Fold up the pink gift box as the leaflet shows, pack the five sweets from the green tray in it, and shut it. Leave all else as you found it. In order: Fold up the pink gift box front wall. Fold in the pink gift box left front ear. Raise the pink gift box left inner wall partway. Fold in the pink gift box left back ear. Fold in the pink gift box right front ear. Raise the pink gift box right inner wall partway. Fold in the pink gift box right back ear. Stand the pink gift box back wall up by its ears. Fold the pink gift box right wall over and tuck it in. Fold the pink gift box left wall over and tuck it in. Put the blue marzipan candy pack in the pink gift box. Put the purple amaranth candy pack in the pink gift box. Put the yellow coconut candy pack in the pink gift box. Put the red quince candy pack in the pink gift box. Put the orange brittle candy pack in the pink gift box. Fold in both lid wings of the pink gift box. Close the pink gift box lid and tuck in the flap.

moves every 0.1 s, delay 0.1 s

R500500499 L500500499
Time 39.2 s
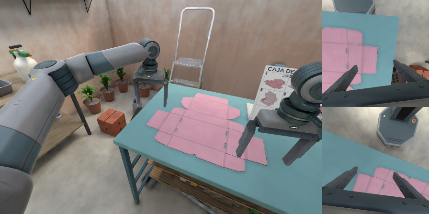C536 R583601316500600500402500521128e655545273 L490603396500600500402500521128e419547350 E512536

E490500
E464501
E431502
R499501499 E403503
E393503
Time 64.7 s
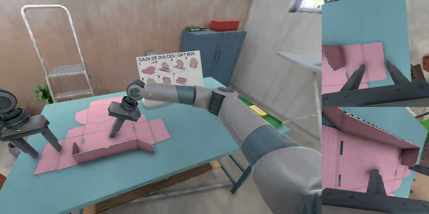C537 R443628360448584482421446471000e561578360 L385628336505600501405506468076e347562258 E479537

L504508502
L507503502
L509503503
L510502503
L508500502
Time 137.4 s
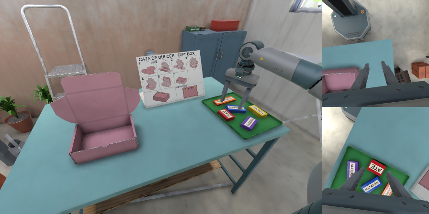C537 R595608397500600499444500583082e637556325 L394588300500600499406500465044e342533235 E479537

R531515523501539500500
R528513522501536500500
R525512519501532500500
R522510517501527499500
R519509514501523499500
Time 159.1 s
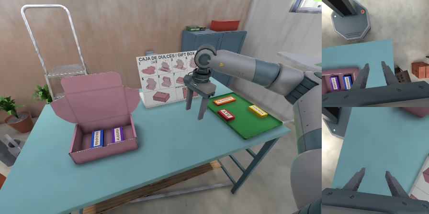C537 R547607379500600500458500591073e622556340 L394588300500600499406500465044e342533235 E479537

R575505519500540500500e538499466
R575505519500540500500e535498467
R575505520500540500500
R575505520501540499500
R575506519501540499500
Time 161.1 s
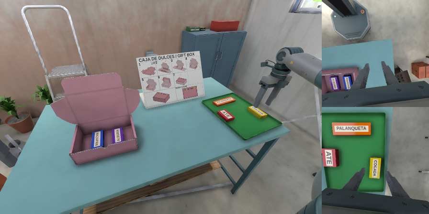C537 R640615404500600500597500525073e642558319 L394589300500600499406500465044e342533235 E479537

R499506499500498500500
R498514499500496500500
R497522499500495500500
R497527499500494500500
R497524499
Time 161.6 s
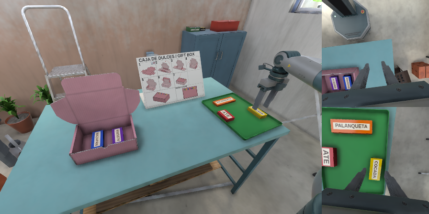C537 R640621404500600500595500530065e642559319 L394589300500600499406500465044e342533235 E479537

R498519499500497500492
R499510499
R500505499
hold
R500500499500500500460
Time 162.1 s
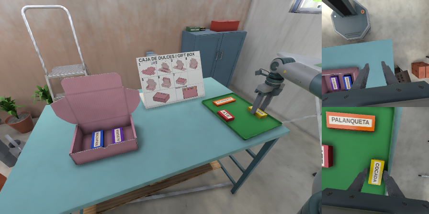C537 R639626404500600500595500532057e642560319 L394589300500600499406500465044e342533235 E479537

R500500499500500500460
R500500499500500500490
R500500499501500500490
R500496499501500500490
R497476498500499500500
R491455497500496500500
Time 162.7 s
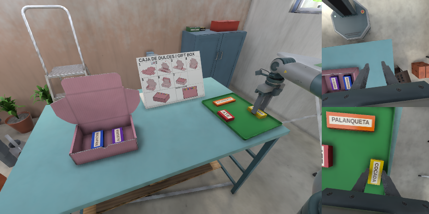C537 R639624404500600500595500532044e643560318 L394589300500600499406500465044e342533235 E479537

R473451492500486500500
R454462487500476500500
R439479482499468500500
R432490480499464500500
R428495480499463500500e497497505 Le501500500
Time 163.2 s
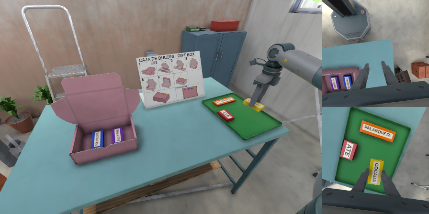C537 R621609399501600501578499562044e643557318 L394589300500600499406500465044e342533235 E479537

R427497479499462501500
R427496479499462501500
R428497479499462501500
R428497479499462501500
R427497479499462501500
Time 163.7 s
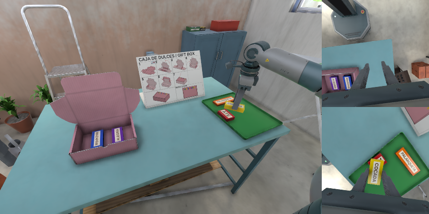C537 R590607390501600501533499594044e639556323 L394588300500600499406500465044e342532235 E479537

R427497479499462501500
R427497479499462500500e473497528
R428497479499463500500e470497530
R428496479499463501500e465496532
R429496480499463501500e462496532
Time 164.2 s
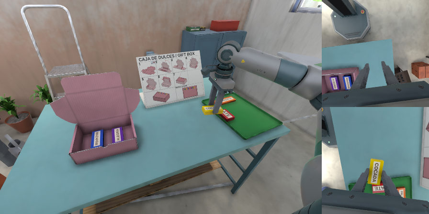C537 R559605382501600500478500598044e628555335 L394588300500600499406500465044e342532235 E479537

R429496480500462501500
R429497479500462500500
R429496479500463500500
R429497479500463500500
R429496480500463501500
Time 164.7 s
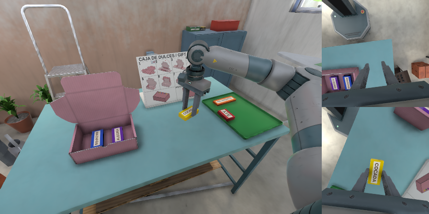C537 R529603374501600500429501571044e607553349 L394588300500600499406500465044e342532235 E479537

R429497480499463501500
R429496480499463501500e437496524
R429497480500464500500e436489520 Le499502500
R428497482500466501500e434481516
R428499484500470501500e435482512
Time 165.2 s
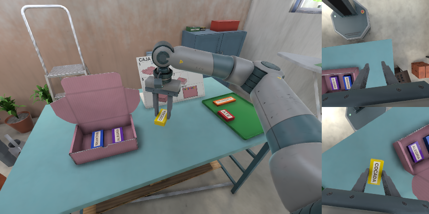C537 R498602365501600500403501523044e580551359 L394588300500600499406500465044e342533235 E479537

R428498487500473501500e432489509
R429500489501475501500e431497506
R430500490501477501500e431498502
R436501491501480501500
R444500492501483501500
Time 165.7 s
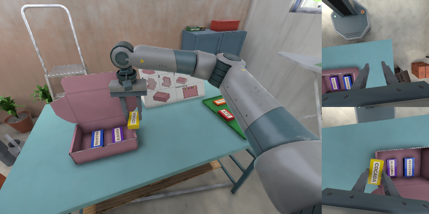C537 R467601361501600500401501486044e551547361 L394588300500600499406500465044e343532235 E479537

R452500494500485501500
R459500495500487501500
R473501496500491501500
hold
hold
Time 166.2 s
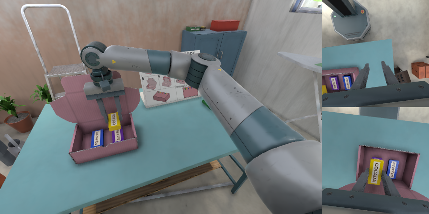C537 R452601359500600500405500469044e536547360 L395588300500600499406500465044e343532235 E479537

hold
R501500500
R501501500
R501507500
R501516499
R501525499
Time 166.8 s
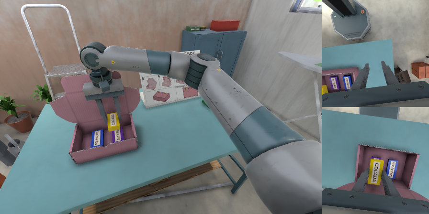C537 R451602359500600500405500469044e536548360 L395588300500600499406500465044e343532235 E479537

R501531500
R501536500
R501537500
R501531499
R501522499
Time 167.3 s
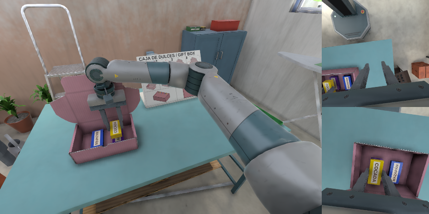C537 R451616359500600500405500469044e536556360 L394588300500600499406500465044e343532235 E479537

R501512499
R501506499500500500514
hold
hold
hold
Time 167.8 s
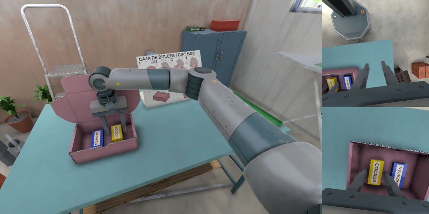C537 R452621359500600500405500469058e536558360 L394588300500600499406500465044e343532235 E479537

R501495499
R501474500
R503451500501500500517
R519445501
R539456503
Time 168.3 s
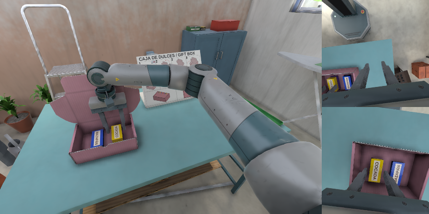C537 R452611359500600500405500469075e537551360 L395588300500600499406500465044e343532235 E479537

R559477506
R570492509
R576502509
R578505510499499499508
R578506511
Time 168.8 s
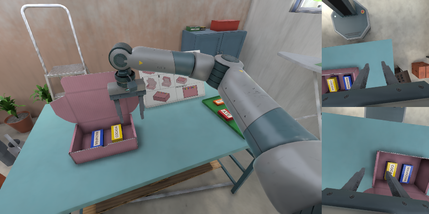C537 R478603362500600501405500469075e565549362 L394588300500600499406500465044e342532235 E479537

R577507514e574504488
R576507517
R575507519
R575508521
R574508522500499500500
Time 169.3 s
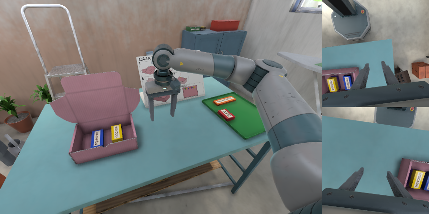C537 R510605369500600500405500468083e596552355 L394588300500600499406500465044e342532235 E479537

R574508523
R574507523
R574507523e549504470
R574507523e545500469
R573508523
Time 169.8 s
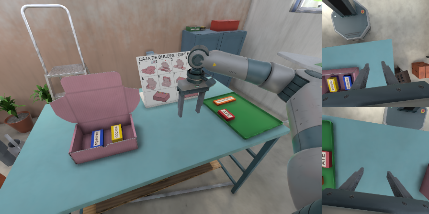C537 R542609380499600500406499467083e619555342 L394588300500600499406500465044e342532235 E479537

R573508522
R572507522
R571507522501499499500
R566507520
R559506518
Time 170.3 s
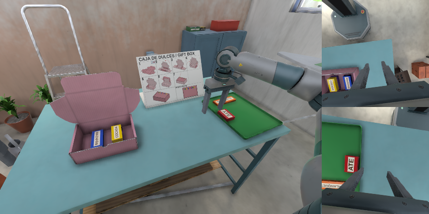C537 R573612390499600500406499467083e633557330 L394588300500600499406500465044e342533235 E479537

R551505516
R543504513
R528503508
R514501504
hold
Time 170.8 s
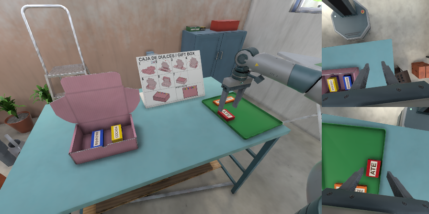C537 R591614396500600500406500466083e637557325 L394588300500600499406500465044e342533235 E479537

hold
hold
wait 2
R499501499
hold
hold
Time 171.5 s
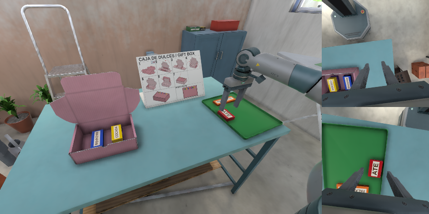C537 R592614396500600500406500466083e637557325 L394588300500600499406500465044e342533235 E479537

R499500499
hold
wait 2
R500507499500500500492
R501514500
R501523500
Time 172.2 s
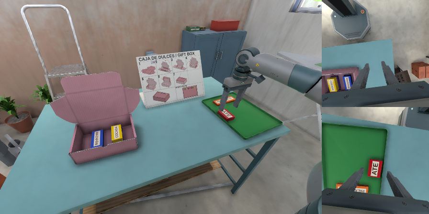C537 R591615396500600500406500466075e637558325 L394588300500600499406500465044e342533235 E479537

R501527500
R500525499
R500519499500499500492e501501499
hold
R500504499500500500460
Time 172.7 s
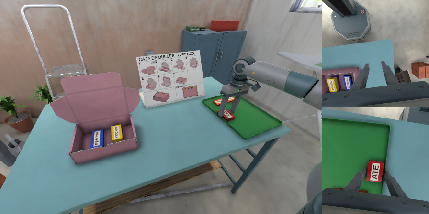C537 R592624396500600500406500466067e638560325 L394588300500600499406500465044e342533235 E479537

R500501499500500500460
R501501499500500500490
R501501499500500500490
R500497499500500500490
R498477498
R491456496
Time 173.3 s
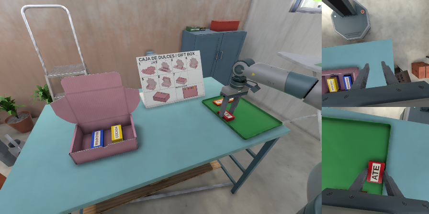C537 R592623396500600500406500466054e638559325 L394588300500600499406500465044e342533235 E479537

R473451491
R455461484
R440477480
R433487477499501500500
R430492476e474495525
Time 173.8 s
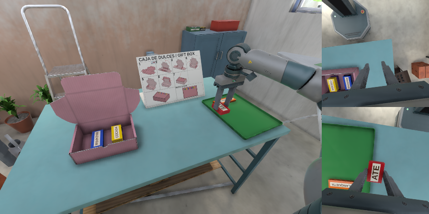C537 R573608390501600500406501466054e632556331 L394588300500600499406500465044e342533235 E479537

R430494476e471494526
R430494476
R430495476500501501500
R430494476
R430495475
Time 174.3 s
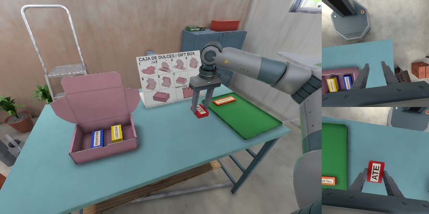C537 R543605380501600500405501467054e617554343 L394588300500600499406500465044e342533235 E479537

R431495476e451495529
R430495476e447493528
R431494476e444492526
R430494476500501500500e441491524
R430494476
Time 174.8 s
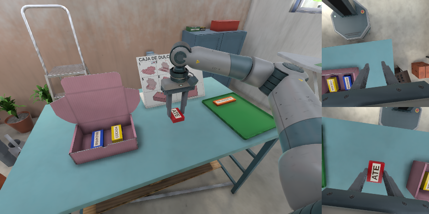C537 R513603370501600500405501468054e595551355 L394588300500600499406500465044e342533235 E479537

R430495477
R430497479
R430498480500500501500
R429499482
R428500482
